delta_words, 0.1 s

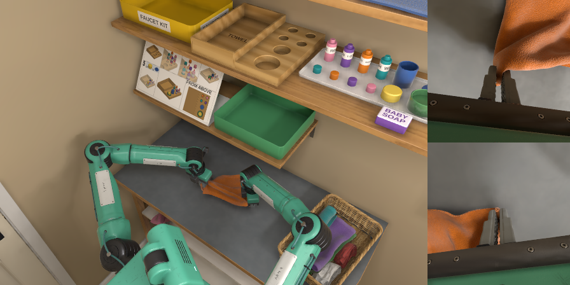R 123 1308 906, 6 100 6, 3 6 -100, 5. L -94 1274 994, 11 98 14, 83 -1 -56, 9. Base. Camera 1362, -3 71 70, 100 4 0

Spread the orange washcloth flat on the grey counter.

R left 12 up 4 near 27 tipaway 1 cw 9 tipleft 1 close 5 L left 6 up 3 near 10 tipaway 1 cw 7 tipleft 1 close 4 B500500500
